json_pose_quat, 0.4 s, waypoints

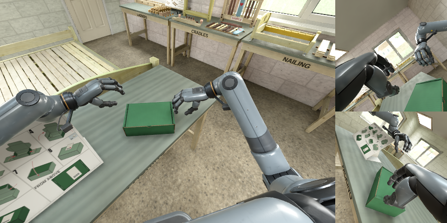R 500 -185 949, 11 29 -95, 32 89 31, 30, tips 17 24 124, 26 70 125, 6 70 124, -15 71 121. L 564 67 1033, 29 -67 -69, -27 63 -73, 38, tips 17 -19 124, 26 -74 125, 6 -74 125, -15 -74 121. Base. Head -15 48. Camera 128 -21 1396, 64 -17 -75, -26 -97 0
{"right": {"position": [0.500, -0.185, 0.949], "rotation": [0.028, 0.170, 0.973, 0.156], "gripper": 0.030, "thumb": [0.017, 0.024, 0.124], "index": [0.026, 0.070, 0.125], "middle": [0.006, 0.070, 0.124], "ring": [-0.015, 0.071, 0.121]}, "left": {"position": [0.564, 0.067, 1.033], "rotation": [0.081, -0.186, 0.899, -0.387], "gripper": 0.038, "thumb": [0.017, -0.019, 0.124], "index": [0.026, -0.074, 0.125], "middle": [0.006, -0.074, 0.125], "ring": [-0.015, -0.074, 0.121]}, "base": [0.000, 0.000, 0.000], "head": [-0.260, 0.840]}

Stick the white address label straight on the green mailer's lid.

{"right": {"position": [0.499, -0.184, 0.950], "rotation": [0.029, 0.170, 0.973, 0.156], "thumb": [0.017, 0.023, 0.124], "index": [0.025, 0.070, 0.125], "middle": [0.006, 0.070, 0.125]}, "left": {"position": [0.535, 0.141, 1.095], "rotation": [0.126, -0.244, 0.876, -0.396], "gripper": 0.020, "thumb": [0.018, -0.034, 0.121], "index": [0.026, -0.065, 0.123], "middle": [0.006, -0.068, 0.123], "ring": [-0.015, -0.071, 0.121]}}
